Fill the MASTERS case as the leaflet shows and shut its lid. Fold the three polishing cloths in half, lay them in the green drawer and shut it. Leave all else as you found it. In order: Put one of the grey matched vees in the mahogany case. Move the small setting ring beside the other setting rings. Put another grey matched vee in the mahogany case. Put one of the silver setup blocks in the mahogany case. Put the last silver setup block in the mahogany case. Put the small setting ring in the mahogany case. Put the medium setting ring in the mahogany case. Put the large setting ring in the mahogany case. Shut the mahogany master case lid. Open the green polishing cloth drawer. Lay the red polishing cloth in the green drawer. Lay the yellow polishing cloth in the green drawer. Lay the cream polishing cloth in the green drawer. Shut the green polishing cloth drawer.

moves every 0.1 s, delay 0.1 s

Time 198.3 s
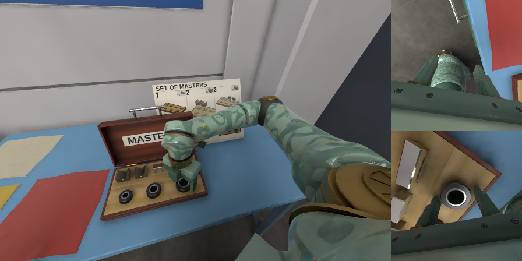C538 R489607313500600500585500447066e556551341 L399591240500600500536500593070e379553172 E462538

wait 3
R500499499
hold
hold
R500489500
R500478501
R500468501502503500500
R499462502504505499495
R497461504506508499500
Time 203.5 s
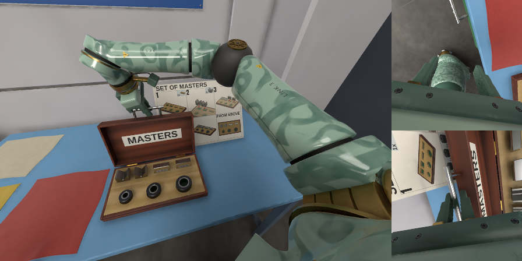C538 R457561358516589542521538410014e520516331 L399591240500600500536500593070e379553172 E462538

R504490485501500499500
R506489476502500500500
R508492470503500500500
R509495467504501500500
R508498466504501500500
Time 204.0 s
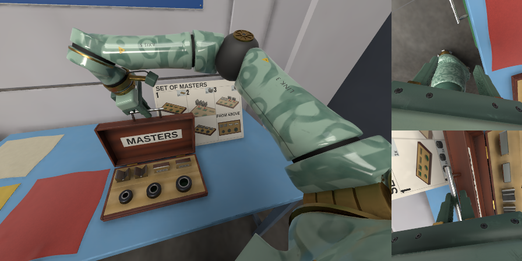C538 R460557347517588545521542412014e522510330 L399591240500600500536500593070e379553172 E462538

R508500466504501500500e500488494
R508502467504500500500e498490494
R509505467504500500500
R508507467503501500500
R508509468504501500500e490494492
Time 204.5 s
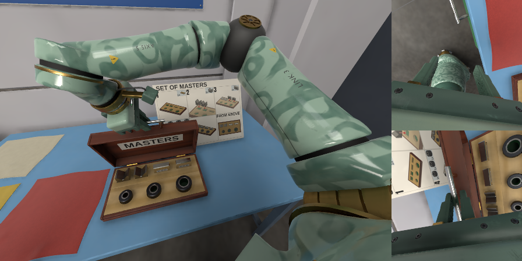C538 R464558329517584552520549415014e521506327 L399591240500600500536500593070e379553172 E462538

R508512468504501500500e489495492
R508514469504500500500e486502494
R507516471503500500500e485502493
R507518473503501500500e483500490
R507520473504501500500
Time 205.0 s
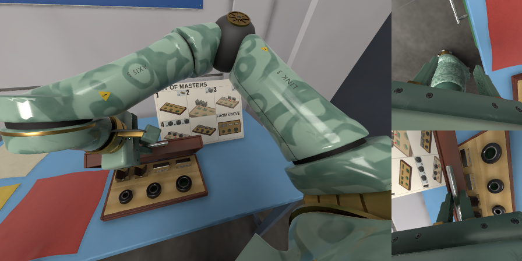C538 R468566312517579558519556419014e513505322 L399591240500600500536500593070e379552172 E462538

R507522474504500500500
R506524476503500500500
R505525479503501500500e478511489
R505526480504501500500e476512488
R505528481504500501500e477518488
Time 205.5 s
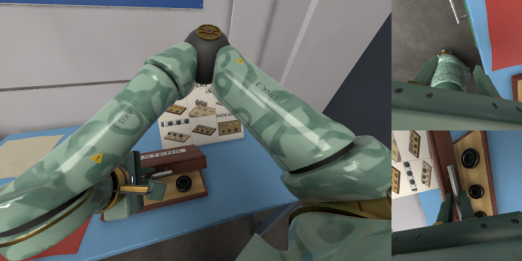C538 R470578301518575564518561423014e503510318 L399592240500600500536500593070e379553172 E462538

R505530484504500501500e478518487
R504531486504501500500e478517485
R503529488503501500500e481519487
R502523492502501500500e487517492
R502517495502500501500e491512494
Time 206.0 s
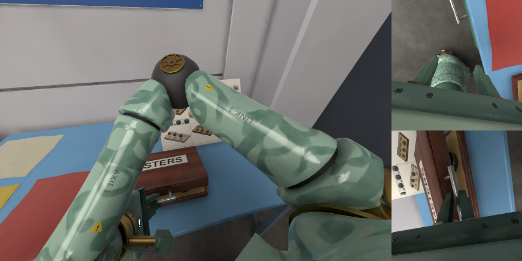C538 R472594292518570569517567428014e491520310 L399592240500600500536500593070e379553172 E462538

hold
R501502499500500500500
hold
hold
hold
R500501500
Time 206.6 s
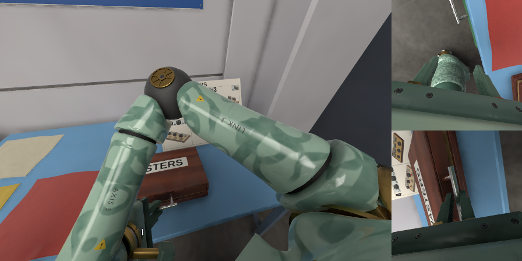C538 R473598291518568571517569429014e489523308 L399591240500600500536500593070e379553172 E462538

R500504499
R501505499
R501505499
R501504499
R500504499
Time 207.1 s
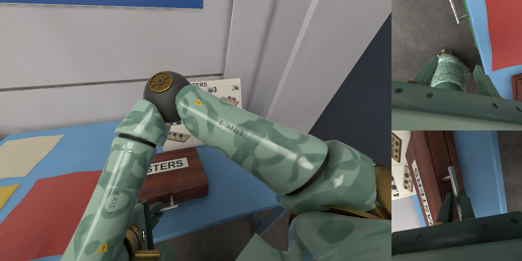C538 R473601291518568571517569429014e488525308 L399591240500600500536500593070e379552172 E462538

R500504499
R500505499
R501505500
R501504500
R501504500
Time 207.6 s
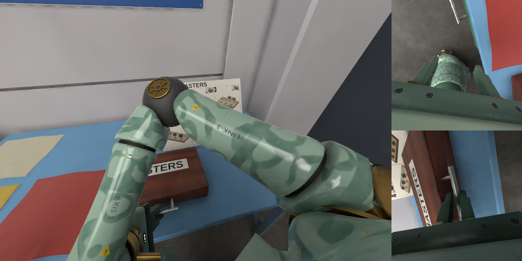C538 R473604291518568571517569429014e487528308 L399591240500600500536500593070e379553172 E462538

R500505500
R500505500
R500505499
R501506499
R500499500
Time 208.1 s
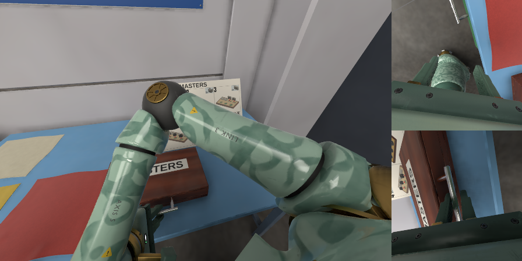C538 R473606291518568571517569430017e486529308 L399591240500600500536500593070e379553172 E462538

R501498499
hold
hold
hold
hold
R498493490500500500504
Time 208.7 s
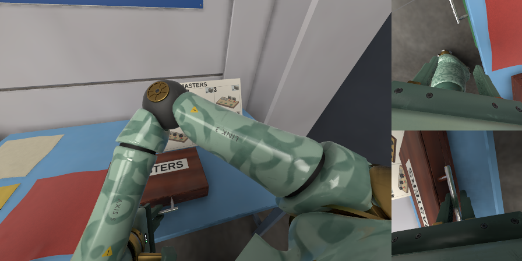C538 R473605291518568571517569429015e487529308 L399591240500600500536500593070e379552172 E462538

R496485483499500500513
R495476480497499500500
R496472485495497499505
R499473495491495499500
R502475505487493498504
